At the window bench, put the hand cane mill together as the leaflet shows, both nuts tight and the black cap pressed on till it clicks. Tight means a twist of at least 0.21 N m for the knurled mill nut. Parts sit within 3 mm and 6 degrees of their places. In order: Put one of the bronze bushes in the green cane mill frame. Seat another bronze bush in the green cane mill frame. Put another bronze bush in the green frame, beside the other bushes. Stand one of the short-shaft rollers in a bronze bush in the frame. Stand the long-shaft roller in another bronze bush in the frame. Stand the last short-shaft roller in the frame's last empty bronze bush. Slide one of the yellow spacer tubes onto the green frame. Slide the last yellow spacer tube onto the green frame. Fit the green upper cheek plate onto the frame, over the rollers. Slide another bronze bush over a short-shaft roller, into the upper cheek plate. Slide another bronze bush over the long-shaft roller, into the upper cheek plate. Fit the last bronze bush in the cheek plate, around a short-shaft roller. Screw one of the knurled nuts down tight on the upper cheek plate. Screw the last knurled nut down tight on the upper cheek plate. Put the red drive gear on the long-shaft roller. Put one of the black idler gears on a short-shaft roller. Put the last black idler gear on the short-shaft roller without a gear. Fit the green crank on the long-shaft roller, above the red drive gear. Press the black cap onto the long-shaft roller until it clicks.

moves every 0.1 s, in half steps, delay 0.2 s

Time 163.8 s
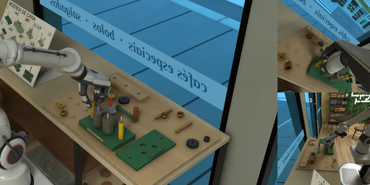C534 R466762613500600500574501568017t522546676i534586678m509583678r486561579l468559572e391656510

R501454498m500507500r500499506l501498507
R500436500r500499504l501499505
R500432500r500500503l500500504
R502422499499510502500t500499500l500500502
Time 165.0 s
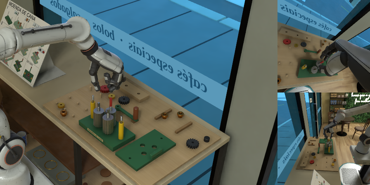C534 R481737602489599498596511526031t522541676i534592678m509593678r486557593l470556584e391656511

R596544424498552508500
R596544424500552508500
R594544422499552510500
R594546422501556511500
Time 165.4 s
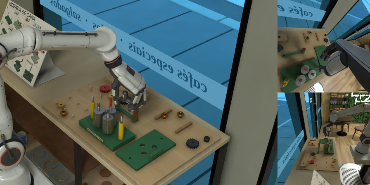C534 R501746586480598504597521487031t522541676i534592678m509593678r486557594l469556584e400655522

R590548422502558509500
R581556430502552507500
R568564441503542505500
R545562459501530502500
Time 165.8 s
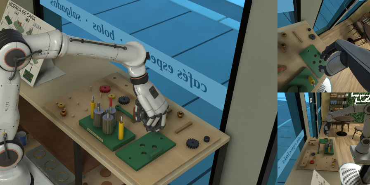C534 R521755571474595515581530450031t522541676i534592678m509593678r486557594l469556584e417657530

R518552480500520500500
R502536494501510498500
R497524497499506498500
R499512498498504499500
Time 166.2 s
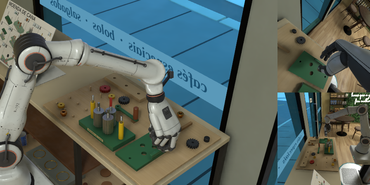C534 R531766563475594523567534435031t522541676i534592678m509593678r486557594l469556584e429660532

R498508499
hold
hold
hold
